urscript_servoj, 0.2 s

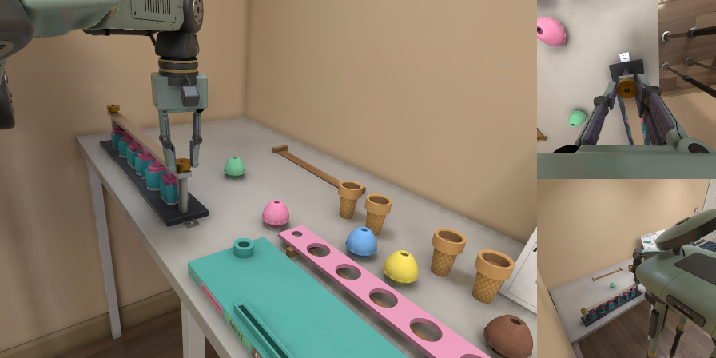R joints 93 110 -72 137 -64 87 147, 515 -99 122, 0 0 -100, -98 18 0, 30. Torso joints 617. Base. Camera 265 -695 370, 55 73 -41, 81 -58 6
servoj([1.6266, 1.9198, -1.2540, 2.3836, -1.1108, 1.5215, 2.5573])
rq_move(192)
set_torso([0.617])
set_base([0.000, 0.000, 0.0000])

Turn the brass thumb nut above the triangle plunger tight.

servoj([1.6323, 1.9279, -1.2558, 2.3855, -1.1069, 1.5138, 2.5961])
rq_move(252)
set_base([0.000, 0.000, 0.0005])
